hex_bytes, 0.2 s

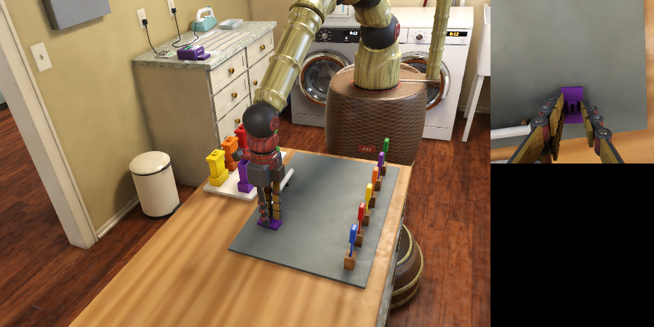R -4 669 811, 0 100 0, -53 0 -85, 26. Base. Camera 708, -5 53 85, 100 10 0

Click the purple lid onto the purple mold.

7FC8047FF800800800FFF800800800
